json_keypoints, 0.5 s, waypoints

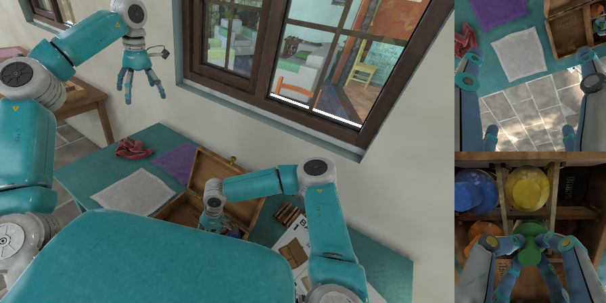R 338 -11 86, 0 1 -100, -34 94 1, 19, tips 0 -18 123, 17 0 123, 0 15 123, -16 0 123. L 500 282 506, 0 0 -100, 0 -100 0, 126, tips 0 73 123, 73 0 123, 0 -73 123, -73 0 123. Base. Camera -104 -91 811, 78 10 -61, 20 -97 10
{"right": {"points": [338.9, -11.8, 205.9, 345.0, -29.3, 85.8, 331.9, 7.3, 86.1], "thumb": [0.0, -17.6, 122.8], "index": [16.7, 0.0, 122.8], "middle": [0.0, 14.7, 123.0], "ring": [-15.8, 0.0, 122.9]}, "left": {"points": [500.1, 281.6, 626.2, 499.9, 208.6, 506.2, 499.5, 354.7, 506.3], "thumb": [0.0, 72.7, 123.1], "index": [72.8, 0.0, 123.1], "middle": [0.0, -72.8, 123.1], "ring": [-72.8, 0.0, 123.1]}, "base": [0.0, 0.0, 0.000]}

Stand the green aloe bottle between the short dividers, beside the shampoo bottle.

{"right": {"points": [339.2, -11.4, 194.8, 343.0, -22.0, 74.7, 334.9, 0.6, 74.9], "thumb": [-1.0, -3.6, 115.1], "index": [-2.3, 1.0, 112.8], "middle": [-6.0, -6.3, 111.0], "ring": [1.1, 1.0, 114.6]}, "left": {"points": [499.9, 281.7, 626.2, 499.7, 208.7, 506.1, 499.3, 354.8, 506.2]}}
